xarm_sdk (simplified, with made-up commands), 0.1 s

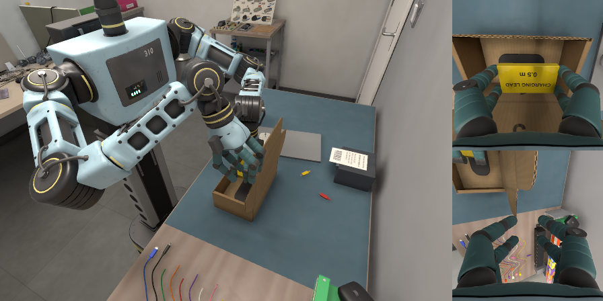R 542 -116 1071, 38 4 -93, 92 10 38, 30, tips 19 -23 131, 19 23 131, -19 24 131, -19 -23 131. L 458 41 904, -1 1 -100, -11 99 1, 84, tips 19 51 131, 19 -49 131, -19 -49 131, -19 51 131. Base. Camera 727 -430 1467, -44 60 -67, 83 55 -6
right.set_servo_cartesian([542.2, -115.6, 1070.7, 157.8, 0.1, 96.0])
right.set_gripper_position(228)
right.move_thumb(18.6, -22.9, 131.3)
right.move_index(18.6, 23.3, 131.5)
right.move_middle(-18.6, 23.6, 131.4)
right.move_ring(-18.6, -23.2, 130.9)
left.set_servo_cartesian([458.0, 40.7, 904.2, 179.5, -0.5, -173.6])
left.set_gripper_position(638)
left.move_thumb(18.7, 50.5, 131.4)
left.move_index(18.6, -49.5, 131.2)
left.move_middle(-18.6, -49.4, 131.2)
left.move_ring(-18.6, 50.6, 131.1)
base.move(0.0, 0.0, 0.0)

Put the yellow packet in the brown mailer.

right.set_servo_cartesian([542.2, -115.9, 1070.7, 157.8, 0.0, 96.0])
right.set_gripper_position(231)
right.move_thumb(18.6, -22.9, 131.6)
right.move_index(18.6, 23.0, 131.4)
right.move_middle(-18.6, 23.2, 131.3)
right.move_ring(-18.6, -23.5, 131.0)
left.set_servo_cartesian([461.3, 24.7, 904.6, 179.9, 0.1, -174.1])
left.set_gripper_position(526)
left.move_thumb(18.7, 43.1, 132.0)
left.move_index(18.6, -35.7, 131.9)
left.move_middle(-18.6, -35.5, 131.9)
left.move_ring(-18.6, 36.5, 131.8)
base.move(-0.2, -0.2, 0.0)
